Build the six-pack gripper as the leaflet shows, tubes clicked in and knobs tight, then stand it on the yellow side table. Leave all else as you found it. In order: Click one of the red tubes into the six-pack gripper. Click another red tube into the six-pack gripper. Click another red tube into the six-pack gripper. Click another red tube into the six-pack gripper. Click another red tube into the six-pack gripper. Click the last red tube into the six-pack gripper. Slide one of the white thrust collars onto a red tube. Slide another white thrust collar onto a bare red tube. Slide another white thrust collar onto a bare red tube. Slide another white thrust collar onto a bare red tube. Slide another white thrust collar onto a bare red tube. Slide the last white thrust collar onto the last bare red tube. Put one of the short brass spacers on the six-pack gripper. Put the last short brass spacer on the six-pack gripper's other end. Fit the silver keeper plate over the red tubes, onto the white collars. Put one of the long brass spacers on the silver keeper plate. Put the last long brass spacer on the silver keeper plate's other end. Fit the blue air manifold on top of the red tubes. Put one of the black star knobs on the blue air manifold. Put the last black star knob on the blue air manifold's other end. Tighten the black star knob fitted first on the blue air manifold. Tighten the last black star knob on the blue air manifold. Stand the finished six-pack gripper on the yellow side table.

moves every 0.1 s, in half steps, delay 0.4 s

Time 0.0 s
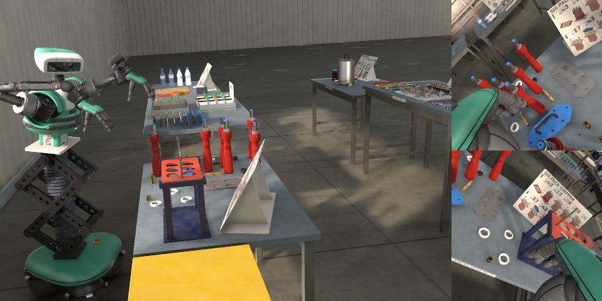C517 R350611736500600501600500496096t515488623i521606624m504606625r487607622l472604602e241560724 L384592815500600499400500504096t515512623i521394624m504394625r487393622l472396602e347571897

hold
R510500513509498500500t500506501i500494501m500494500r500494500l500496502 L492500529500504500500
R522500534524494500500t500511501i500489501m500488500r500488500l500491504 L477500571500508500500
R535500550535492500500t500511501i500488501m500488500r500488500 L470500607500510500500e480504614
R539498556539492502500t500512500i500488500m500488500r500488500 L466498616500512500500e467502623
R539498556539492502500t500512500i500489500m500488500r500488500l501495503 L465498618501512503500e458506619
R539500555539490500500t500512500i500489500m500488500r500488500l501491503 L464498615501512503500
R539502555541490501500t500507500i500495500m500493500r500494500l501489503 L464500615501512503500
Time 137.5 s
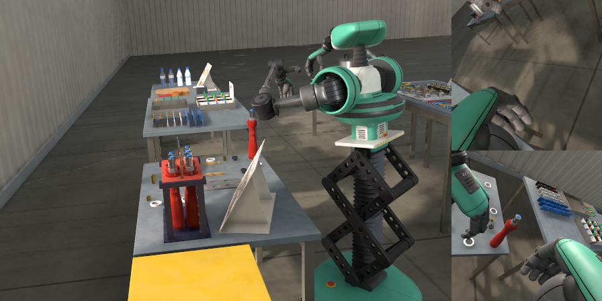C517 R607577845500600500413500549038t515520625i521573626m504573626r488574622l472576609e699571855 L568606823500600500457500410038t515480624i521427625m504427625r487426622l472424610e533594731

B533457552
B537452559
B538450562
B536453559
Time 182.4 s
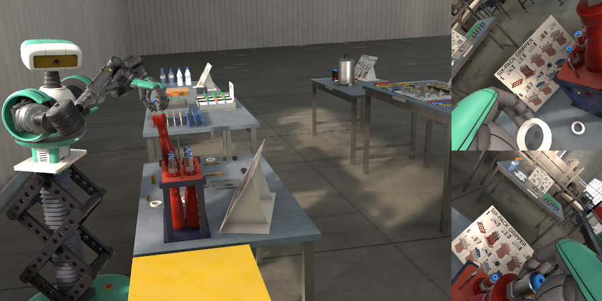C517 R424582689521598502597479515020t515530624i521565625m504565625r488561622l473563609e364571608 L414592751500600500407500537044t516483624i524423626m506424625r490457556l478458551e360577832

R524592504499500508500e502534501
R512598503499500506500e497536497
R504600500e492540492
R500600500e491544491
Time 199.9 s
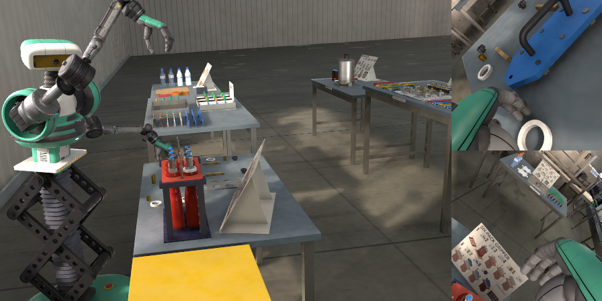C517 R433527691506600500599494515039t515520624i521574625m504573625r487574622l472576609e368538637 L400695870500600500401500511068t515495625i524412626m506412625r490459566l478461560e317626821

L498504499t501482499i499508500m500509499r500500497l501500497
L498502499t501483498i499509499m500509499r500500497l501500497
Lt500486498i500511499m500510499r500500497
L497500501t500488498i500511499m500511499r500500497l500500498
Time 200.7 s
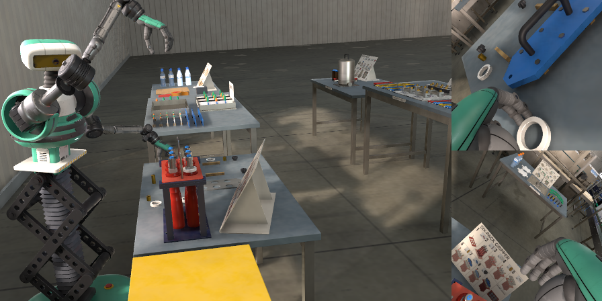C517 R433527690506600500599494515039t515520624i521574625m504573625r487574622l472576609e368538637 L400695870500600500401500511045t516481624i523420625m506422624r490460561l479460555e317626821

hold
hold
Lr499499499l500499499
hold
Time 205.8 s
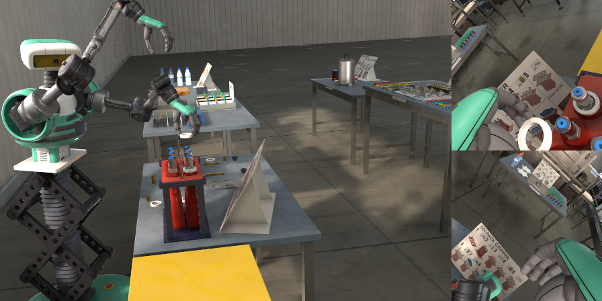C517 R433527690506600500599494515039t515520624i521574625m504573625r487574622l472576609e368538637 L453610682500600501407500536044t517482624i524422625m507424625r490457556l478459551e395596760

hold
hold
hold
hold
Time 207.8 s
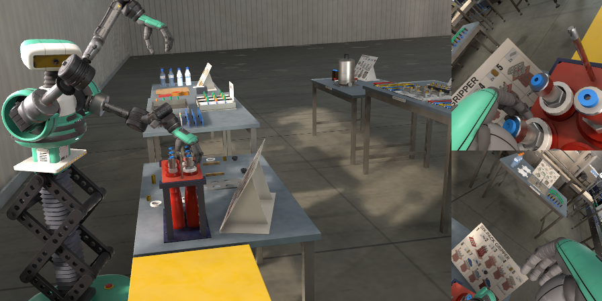C517 R433527690506600500599494515039t515520624i521574625m504573625r487574622l472576609e368538637 L453634677500600500407500536047t517484625i524421626m507423625r490457556l478459551e391607759

Lt499506500i500496500m500495500r500503503l501502503
Lt499504500i500499500r500500505l501502505
Lr500501504
L499494502t499500500r500500506
L499464502r500501505l500500502
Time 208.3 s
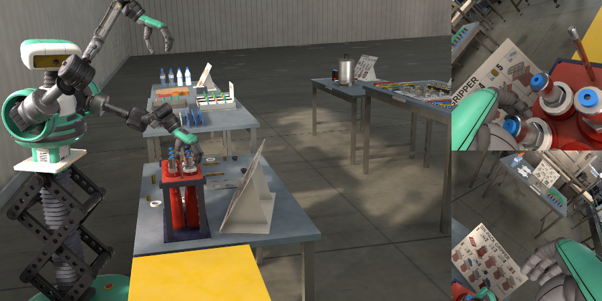C517 R433527690506600500599494515039t515520624i521574625m504573625r487574622l472576609e368538637 L453634677500600500407500536054t517487625i524417626m507419625r490458556l478459551e391607759

L499430502r500500504
L500404511500502500500r500500502l500500502e518456499
L502402529e518454514
L509418565500502500500r500500501l500500502
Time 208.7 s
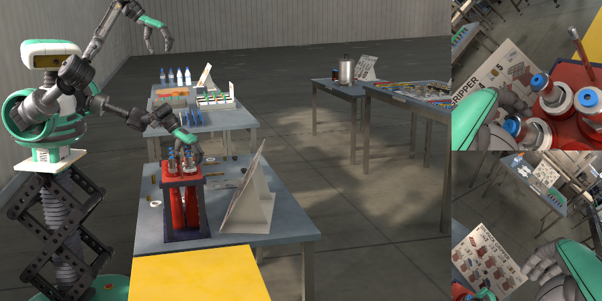C517 R433527690506600500599494515039t515520624i521574625m504573625r487574622l472576609e368538637 L453634678500600500407500536058t516490625i524417626m507417625r490460563l479461556e391606759

L511442594
L511458614501504503500
L511464619
L507480617500506500500
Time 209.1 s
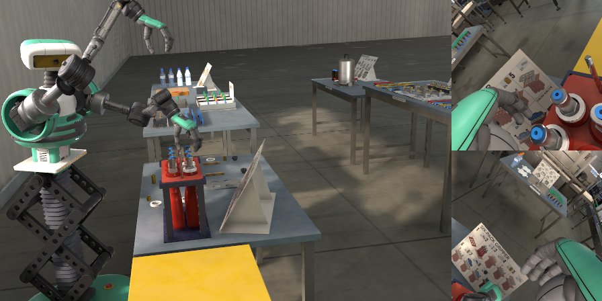C517 R433527690506600500599494515039t515520624i521574625m504573625r487574622l472576609e368538637 L454616681501600500407501536058t515490625i524417626m507417625r490460565l478461558e394599762

L502504615500508500500
L494542602499510502500
L487572588501510503500e456540585
L478594574501512503500e448542582
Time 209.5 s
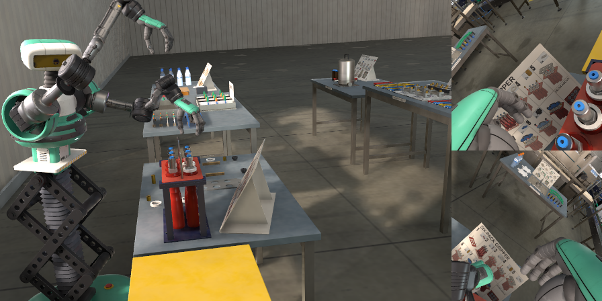C517 R433527691506600500599494515039t515520624i521574625m504573625r487574622l472576609e368538637 L456607703500600500408500538058t515490625i524417626m507417625r490460566l478461559e393600779

L471598566500514500500
L462598562500516500500
L456594561500518500500
L448590563499518502500
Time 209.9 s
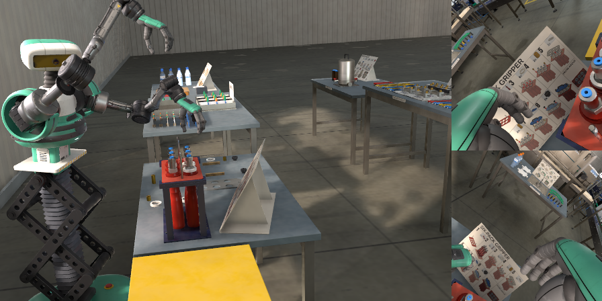C517 R433527691506600500599494515039t515520624i521574625m504573625r487574622l472576609e368538637 L454616723500600500411500545058t515490625i524417626m507417625r490460566l478461559e385607796

L446588564499520502500
L444588563499520502500
L444588563500522500500
L444588563500522500500
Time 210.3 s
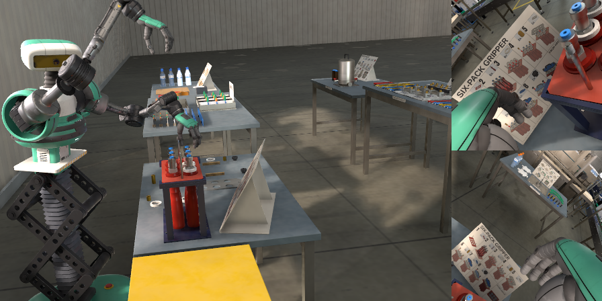C517 R433527690506600500599494515039t515520624i521574625m504573625r487574622l472576609e368538637 L447636735501600500416501555058t515490625i524417626m507417625r490460566l478461559e371613811

L444588563499520502500
L444588563499520502500
L447588560500518500500
L461586544500514500500
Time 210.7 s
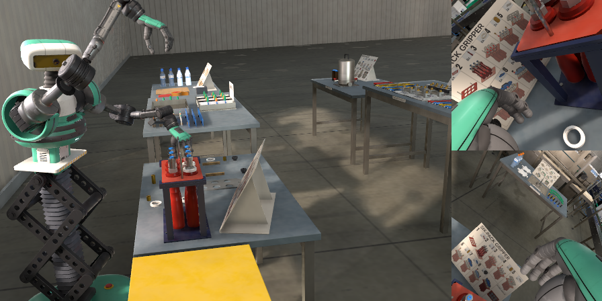C517 R433527691506600500599494515039t515520624i521574625m504573625r487574622l472576609e368538637 L437651746501600500424500565058t515490625i524417626m507417625r490460566l478461559e359612821

L475578526500508500500
L489550510
hold
hold
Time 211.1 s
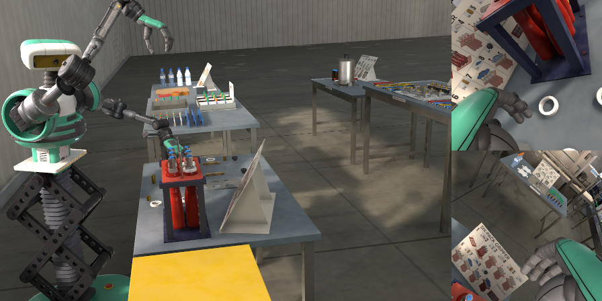C517 R433527691506600500599494515039t515520624i521574625m504573625r487574622l472576609e368538637 L426669758501600500434500575058t515490625i524417626m507417625r490460566l478461559e348606831

hold
L501530498t500503500i500497500m500497500
L500562496t500505500i500495500m500495500
L497576497
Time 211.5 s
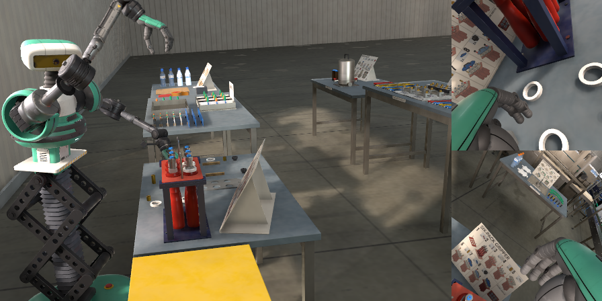C517 R433527690506600500599494515039t515520624i521574625m504573625r487574622l472576609e368538637 L423680762501600500437500578058t515490625i524417626m507417625r490460566l478461559e345607831

L499562497
L500544500500500500500
L500532500
L500516500
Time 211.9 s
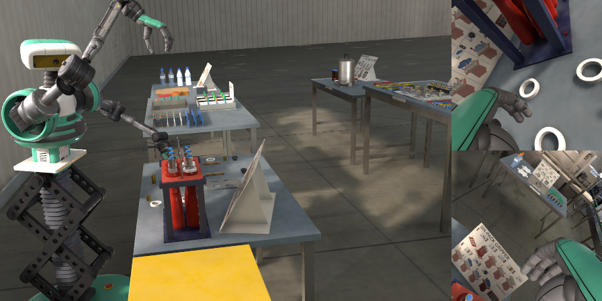C517 R433527691506600500599494515039t515520624i521574625m504573625r487574622l472576609e368538637 L423685762500600500437500578063t515492625i524414626m507414625r490460566l478461559e345611829

hold
hold
hold
L497502501t500495500i500504500m500505501
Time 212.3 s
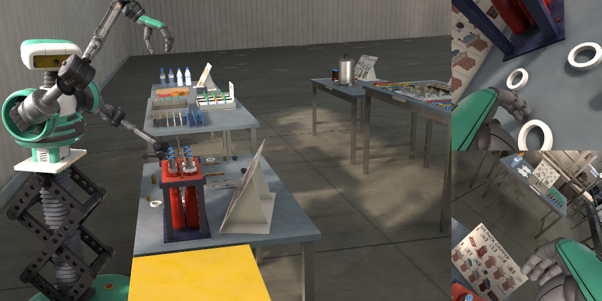C517 R433527691506600500599494515039t515520624i521574625m504573625r487574622l472576609e368538637 L423695761500600500437500578068t515495624i524412626m507412625r490460566l478461559e346616826

L497500503
hold
Lt500496500i500504500m500505500
Lt500496500i500504500m500505500
Lt500496500i500504500m500505500
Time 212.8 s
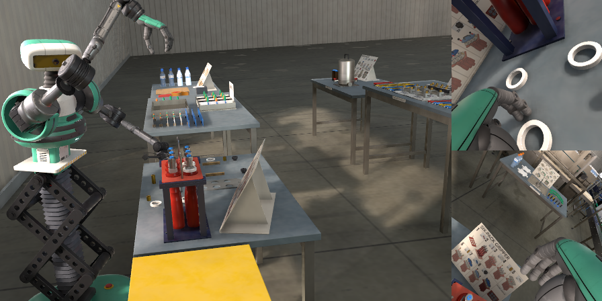C517 R433527690506600500599494515039t515520624i521574625m504573625r487574622l472576609e368538637 L423695761500600500437500578063t515492624i524415626m507414625r490460566l478461559e345616826

Lt500496500i500505500m500505500
Lt500496500i500505500m500505500
Lt500496500i500505500m500505500
Lt500495500i500506500m500505500
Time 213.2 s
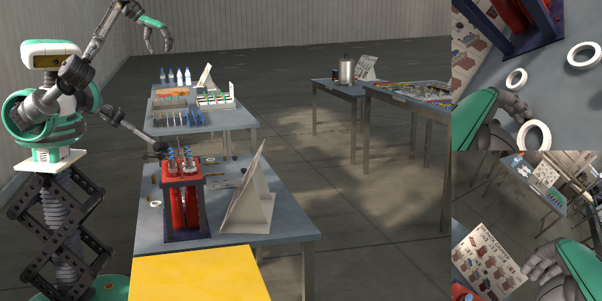C517 R433527690506600500599494515039t515520624i521574625m504573625r487574622l472576609e368538637 L422695761500600500437500578056t515490624i524418626m507418625r490460566l478461559e345616826

L500500500i500506500m500505500
L500496500t499500500i500501500m500505500
L500486500t500497499i500503499m500501499
L500472500t501489499i499505499m500503499r500500498l501500499
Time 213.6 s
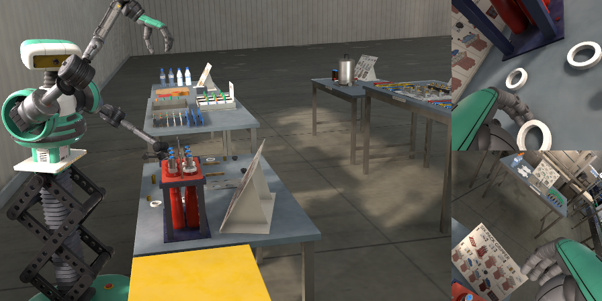C517 R433527690506600500599494515039t515520624i521574625m504573625r487574622l472576609e368538637 L422695761500600500437500578048t515487625i524424626m507424625r490460566l478461559e345616826

L505440489t501482498i499508498m500505498r500500497l501500497
L511412474500498500500t501480497i499509498m499507498
L518394460500496500500i499511498m499509498r500500497
L520392450499494502500r500500497l501499498e528488495
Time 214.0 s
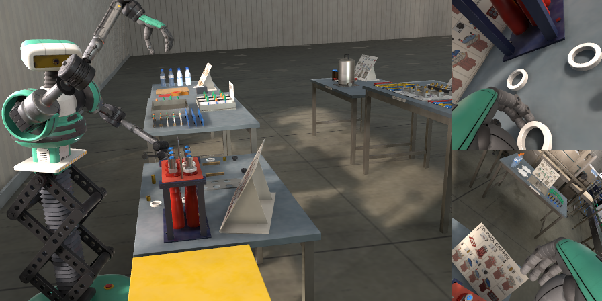C517 R433527691506600500599494515039t515520624i521574625m504573625r487574622l472576609e368538637 L422693761500600500437500578046t515487624i524426625m507426625r490460566l478461559e345614827

L522392444499494502500m500509498l501499498e536496488
L525392443502494501500t502482497r500500497l500499498
L522394444502494501500
L524392445500494500500r500499497l500500498
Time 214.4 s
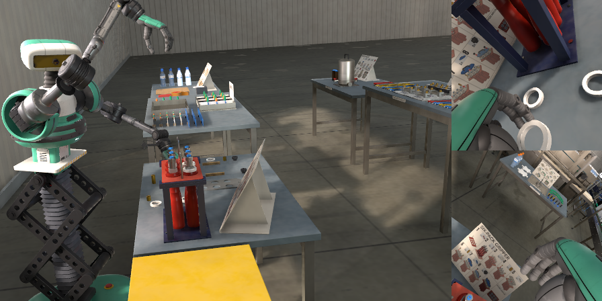C517 R433527691506600500599494515039t515520624i521574625m504573625r487574622l472576609e368538637 L425677756500600500435500576044t515485624i524426625m506426625r490460563l479461556e347611828

L522392444500494500500
L522394444500494500500r500499498l500499498
L522394444500494500500
L524394445500494500500r500499498
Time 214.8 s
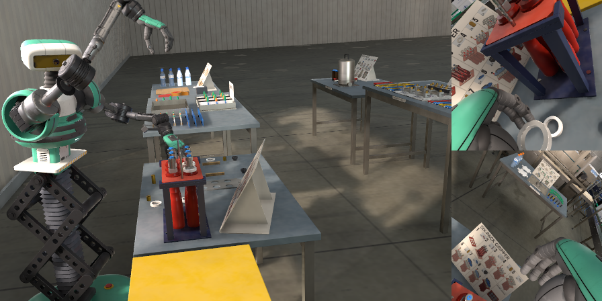C517 R433527691506600500599494515039t515520624i521574625m504573625r487574622l472576609e368538637 L430653743500600500432500573044t515486624i524426625m506427625r490460559l479460554e357612823

L524392445500492500500
L522392444500492500500
L522394444501494498500t501481497r499499499l500500499
L525398439501494498500
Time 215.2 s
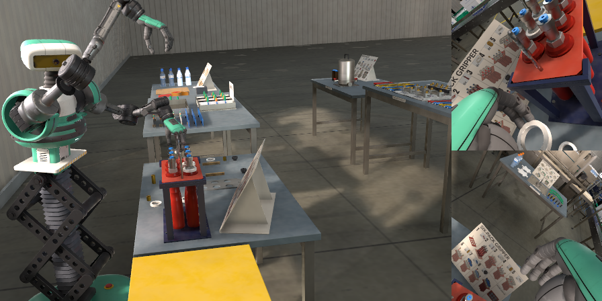C517 R433527691506600500599494515039t515520624i521574625m504573625r487574622l472576609e368538637 L435632732500600500428500570044t515486624i524426625m506427625r490459557l478459552e370612813

L530412426500494500500
L534430412500492500500
L540458400501492498500
L542484394501492498500
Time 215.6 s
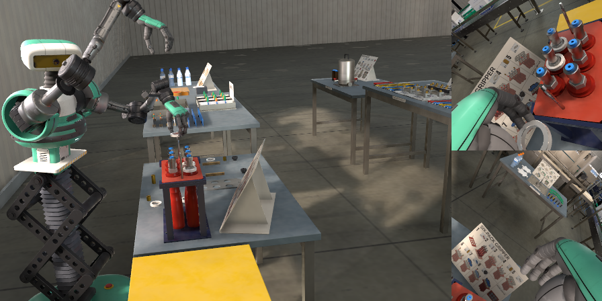C517 R433527691506600500599494515039t515520624i521574625m504573625r487574622l472576609e368538637 L439611721500600500425500566044t515486624i524426625m506427625r490458556l478459551e384605799

L537522405499494497500
L530554428499494497500
L517576462499494497500e495524482
L506578485498496499500
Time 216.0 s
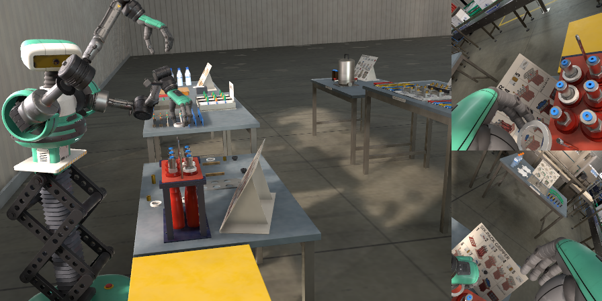C517 R433527690506600500599494515039t515520624i521574625m504573625r487574622l472576609e368538637 L446601705499600501422499562044t515486624i524426625m506427625r490457556l478459551e392599785

L500554500
L499524502
hold
hold
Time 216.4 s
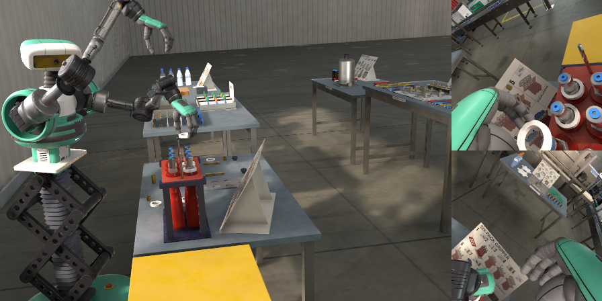C517 R433527690506600500599494515039t515520624i521574625m504573625r487574622l472576609e368538637 L451613692500600501419499559044t515486624i524426625m506427625r490457556l478459551e394600773

hold
hold
hold
L499500502
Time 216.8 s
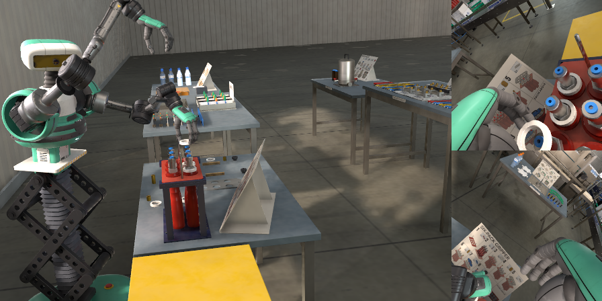C517 R433527691506600500599494515039t515520624i521574625m504573625r487574622l472576609e368538637 L451616692500600500419500559044t515486624i524426625m506427625r490457556l478459551e393602774

hold
L500500500
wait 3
L500526500
L501554498
L500572500
L502568501
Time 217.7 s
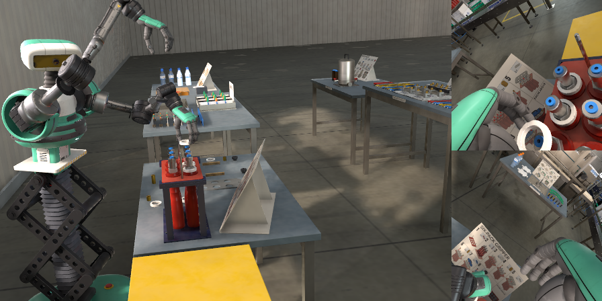C517 R433527690506600500599494515039t515520624i521574625m504573625r487574622l472576609e368538637 L451616692500600500419500559044t515486624i524426625m506427625r490457556l478459551e393602774

L500558500
L500544500
L498524499
hold
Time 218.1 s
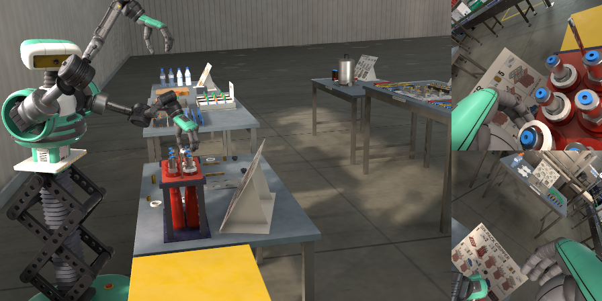C517 R433527690506600500599494515039t515520624i521574625m504573625r487574622l472576609e368538637 L452628692500600500419500559044t515486624i524426625m506427625r490457556l478459551e391607775

hold
hold
hold
hold
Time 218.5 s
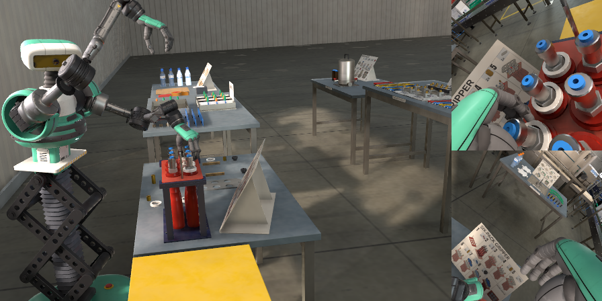C517 R433527691506600500599494515039t515520624i521574625m504573625r487574622l472576609e368538637 L452634692500600500419500559044t515486624i524426625m506427625r490457556l478459551e389610776

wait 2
Lt500491499i499505499m500504499
Lt500501500i500501500m500501500
Li500499500m500499500
Lt500501500i500498500m500498500
Lt500501500i500497500m500497500
Lt500502500i500497500m500497500
Lt500505500i500492500m500492500r500500503l500501503
Lt500503500r500501503
Lt500499500i500495500r500502507l501502506
Lt500498500r500501504
L498482499l500500503
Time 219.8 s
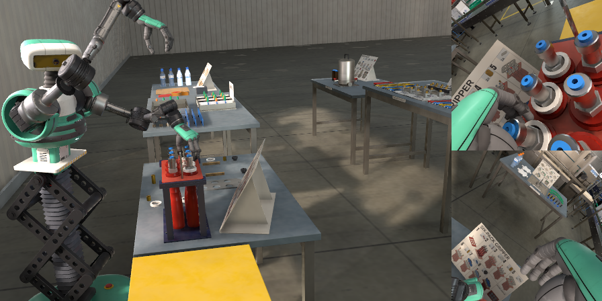C517 R433527690506600500599494515039t515520624i521574625m504573625r487574622l472576609e368538637 L451634692500600500419500559051t515489624i524423625m506423625r490457556l478459551e389610776

L498454499r500500502l500500502
L500422500
L500404500r500500502l501501502
L500416500r500500502l501500501
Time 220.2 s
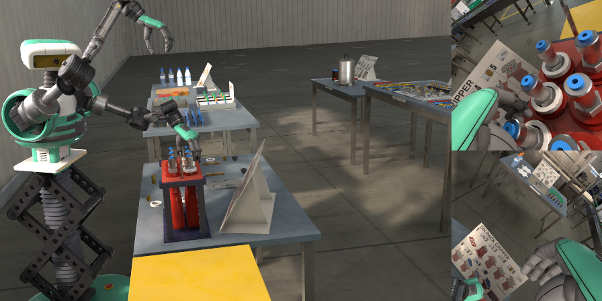C517 R433527690506600500599494515039t515520624i521574625m504573625r487574622l472576609e368538637 L451634692500600500419500559058t515490624i524417626m506417625r490459562l478461557e389610776

L500454500l501500501
L500488500
Lr500501501
hold
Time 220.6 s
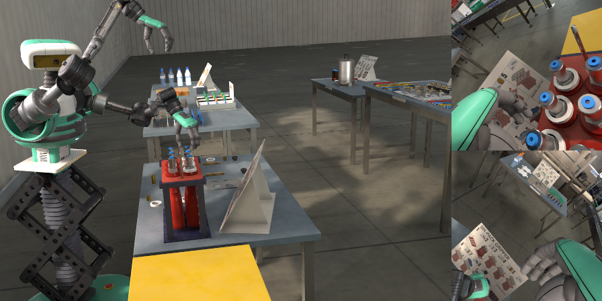C517 R433527690506600500599494515039t515520624i521574625m504573625r487574622l472576609e368538637 L451619692500600500419500559058t515490624i524417626m506417625r490459564l478461559e392605774

hold
Rt500497501i500504501m500502500r500499499
Rt499487502i501515502m500510502r500487494l501494499
Rt500476501i501522501m501522502r502470475l504478490
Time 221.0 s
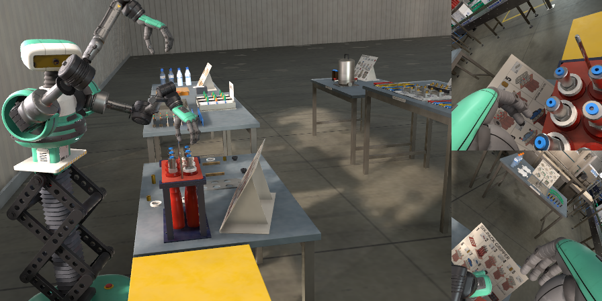C517 R433527691506600500599494515039t515520624i521574625m504573625r487574622l472576609e368538637 L451616692500600500419500559058t515490624i524417626m506417625r490460566l479461559e393602773

Rt500473498i502527498m502528500r502468456l507463469
Rt500480497m502523498r503482457l505470456
Rr501495472l503486464
hold
Rr500500498
